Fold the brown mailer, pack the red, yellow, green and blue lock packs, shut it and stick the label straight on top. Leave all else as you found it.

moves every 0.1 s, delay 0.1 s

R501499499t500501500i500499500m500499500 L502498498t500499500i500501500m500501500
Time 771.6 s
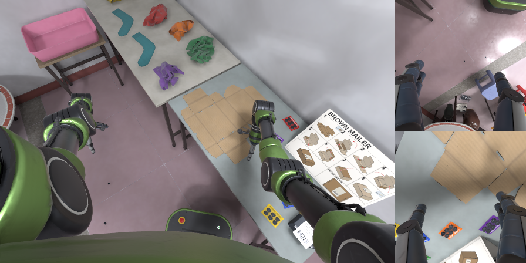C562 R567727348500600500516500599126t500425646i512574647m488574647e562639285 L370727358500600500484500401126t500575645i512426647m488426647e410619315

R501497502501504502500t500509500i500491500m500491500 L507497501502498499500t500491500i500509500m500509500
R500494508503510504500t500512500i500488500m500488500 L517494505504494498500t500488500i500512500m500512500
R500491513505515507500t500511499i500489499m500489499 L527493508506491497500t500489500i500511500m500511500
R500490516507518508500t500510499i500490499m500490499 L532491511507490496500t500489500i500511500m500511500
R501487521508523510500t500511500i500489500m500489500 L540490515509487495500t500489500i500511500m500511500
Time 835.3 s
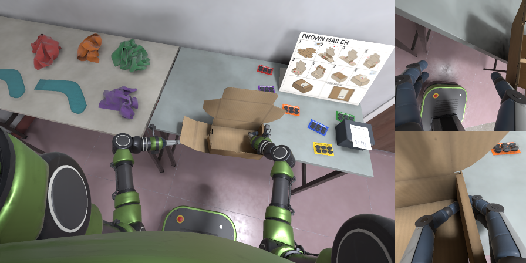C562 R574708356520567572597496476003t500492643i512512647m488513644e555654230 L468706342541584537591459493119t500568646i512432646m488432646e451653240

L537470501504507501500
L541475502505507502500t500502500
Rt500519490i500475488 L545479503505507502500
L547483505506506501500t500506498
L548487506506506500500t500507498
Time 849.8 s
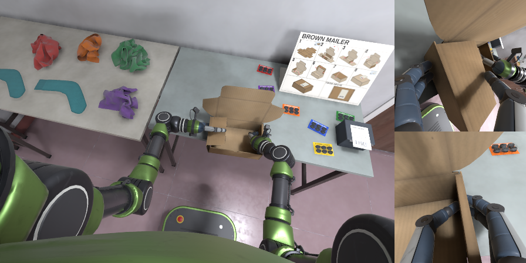C562 R574708355521566572597495475003t500492643i512512647m488513644e555654230 L520696356584551520553433449095t500554646i512441647m488442647e451652274

Lt500497500
Lt500497500i500506501m500504500
Li500506500m500504500
Lt500497500i500506500
Li500506500m500504500
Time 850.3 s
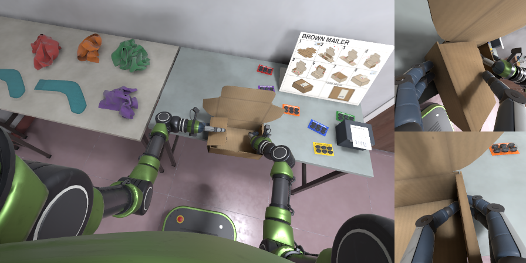C562 R574708355521566572597496475003t500492643i512512647m488513644e555654230 L520696356583551520554433449088t500550646i512444647m488445647e451652273

Lt500497499i500506500m500504500
Lt500497499i500507500m500505500
Lt500496499m500505500
Lt500498500m500504500
Lt500501500i500504500m500502500
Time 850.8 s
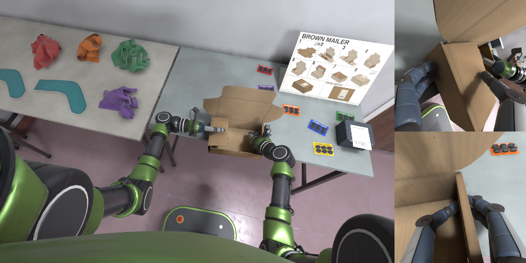C562 R574708355521566572597496475003t500492643i512512647m488513644e555654230 L520696356583551520554433449082t500547645i512447646m488448647e451652273

hold
L501500500t500499500m500503500
L502501501t500497501i500505501m500504501
L502503502500499501500t500495500i500508501m500506500
L503504503501497504500t500495500m500506500
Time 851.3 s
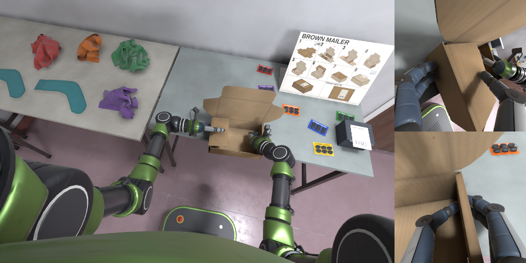C562 R575708355521566572597496475003t500492643i512512647m488513644e555654230 L520697356583552520554433449080t500546646i512448646m488449647e451652274

L503505503503495508500
L504506503504493511500t500496500i500507500m500506500
L504507503504491513500t500495500i500507500m500506501
L503507503505490515500m500506500
L502507503505489516500t500495500i500506500m500506500
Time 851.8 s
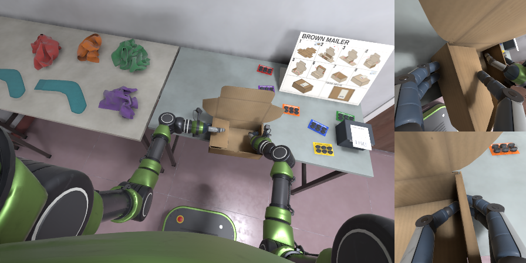C562 R574708355521566572597496475003t500492643i512512647m488513644e555654230 L521700358573562529567443452068t500540646i512455647m488455647e451653270

L502507503506488517500t500495500i500506500m500505500
L502507503506487517500t500494500i500506500m500505500
L501507503507487518500t500494499i500506499m500505499
L500506503507487518500t500494499i500505499m500505499
L500504503506489514500t500494499i500505500m500504500
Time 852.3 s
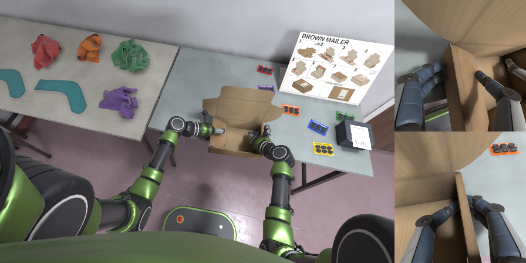C562 R574708356521566572597496475003t500492643i512512647m488513644e555654230 L522703360549574546586467462054t500535645i512464646m488463646e450654262

Lt500493499i500504500m500504500
Lt500493499i500505500m500505500
Lt500492499i500505499m500505499
Lt500491499i500506500m500506500
R500500500500500500500 Lt500490498i500506499m500506499
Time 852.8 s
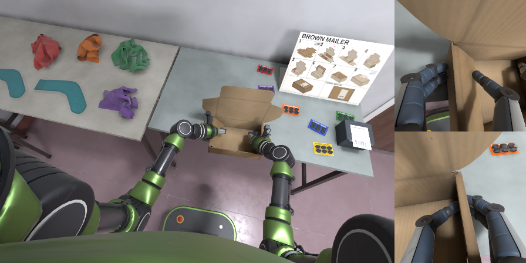C562 R574708356521566572597496475003t500492643i512512647m488513644e555654230 L521704361538576553592477468043t500530645i512470646m488470646e450654259

Lt500490498i500507499m500506499
L500499499t500490498i500508499m500508499
Lt500490498i500509498m500508499
Lt500490498i500511498m500510499
L501499499500500500500i500511498m500510498
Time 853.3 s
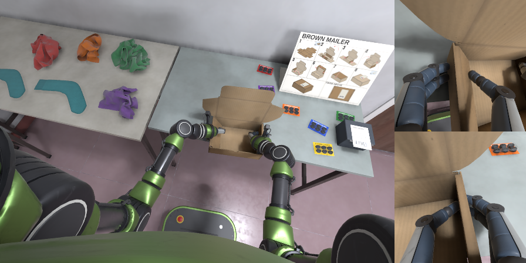C562 R574708355522566572597495475003t500492643i512512647m488513644e555654230 L521704361538576553592477468032t500522644i512474646m488474646e449654258

R499502498 L501500500501498503500t500492498i500512498m500511498
R499504497500499501500 L502501500503495507500
R499505497 L502501500504492510500
L502501500505491511500
L501501501505491510500t500498500
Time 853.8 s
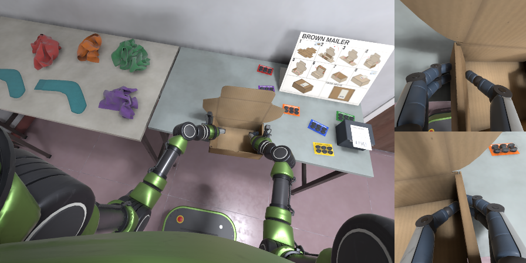C562 R575708355521566572597496476003t500492643i512512647m488513644e555654230 L521704361527578557595486474022t500517643i512478646m488478646e450654258

L501501501505492509500t500497500i500509497m500508498
L501501500505493507500t500498501i500507498m500507499
L501501500504495506500t500499501i500504500m500503500
Lt500501501i500502500m500502500
L501500500t500502501i500501500m500501500
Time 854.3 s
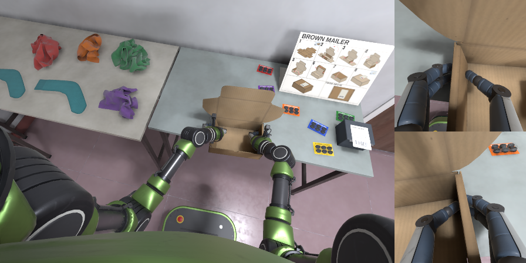C562 R575708356521566572597496475003t500492643i512512647m488513644e555654230 L521705362512576564599498483021t500517644i512479646m488479646e450654257

Lt500502501m500500499
Lt500502501i500500499
Lm500499500
Lt500501500
Li500500501
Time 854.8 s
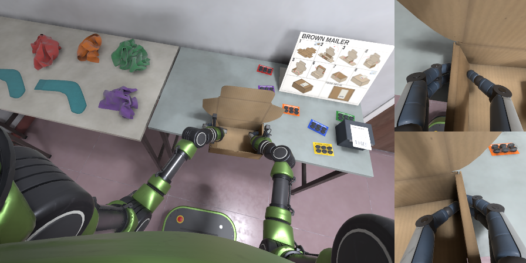C562 R575708355521566572597496475003t500492643i512512647m488513644e555654230 L521705362511576564599499484026t500521645i512478646m488477646e450654257

hold
Li500501500
Lt500499500
L497500501502499500500t500495498i500504498m500504499
L494499503504499500500t500490497i500507498m500507498
L493498503t500488496i500509498m500509498
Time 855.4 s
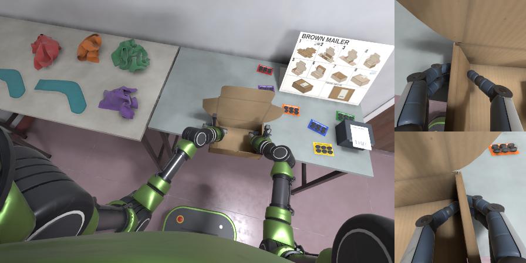C562 R575708355521566572597496475003t500492643i512512647m488513644e555654230 L521705362511575565599499484026t500521645i512478646m488478646e450654257

L495496502t500487496i500509498m500508498
R500504497499499500500 L497496501t500484494i500508498m500508498
L498496501t500481492i500509497m500509497
Lt500479490i500511495m500510496
L498497501t500477489i500513495m500512495
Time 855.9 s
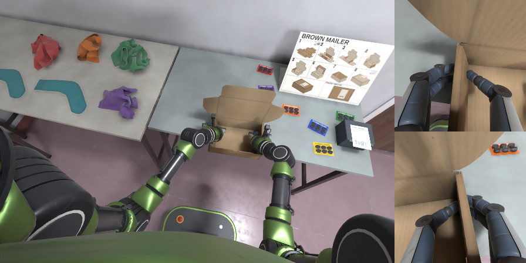C562 R574708355521566572597496476003t500492643i512512647m488513644e554654230 L519704363511574567599500484018t500519644i512483645m488483645e449654256

L498497500t500476489i500514495m500513495
hold
hold
hold
L498501501t500485494i500508497m500508497
L498502501499500500500t500497499i500501499m500501499
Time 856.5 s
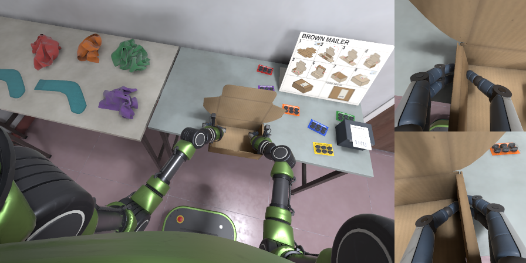C562 R574708355520566572597496476003t500492643i512512647m488513644e554654230 L519704363511574567599500484017t500518644i512484645m488484645e449654256

L498504501t500501500i500499500m500499500
L498504501498500500500t500501500i500499500m500498500
L499505500498500501500i500499500m500499500
L500505500498500501500
L500504500
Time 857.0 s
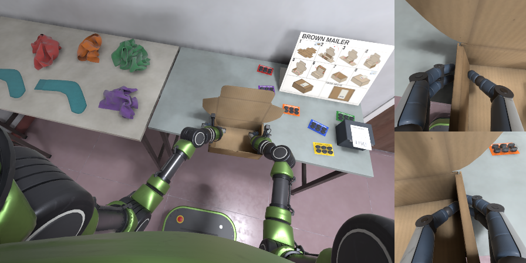C562 R575708355521566572597496476003t500492643i512512647m488513644e555654230 L519705363511575565599500484022t500522644i512482645m488482645e450654257

hold
Lt500498499
Lt500497499
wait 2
L499500499501500500500t500503502i500502502m500501502
L499498499503500499500
L499497499t500503501i500503501m500502501
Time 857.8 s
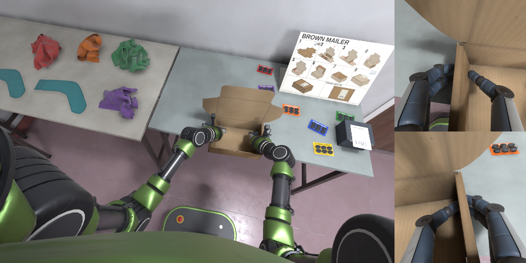C562 R574708355521566572597496476003t500492643i512511647m488513644e555654230 L519706363510575565599500484024t500523645i512482646m488482646e450654257

Li500505500m500504500
L501497500501500500500i500506500m500505500
L501497500i500501500
L501496500501500500500i500502499m500500499
Lt500488496i500509496m500507497
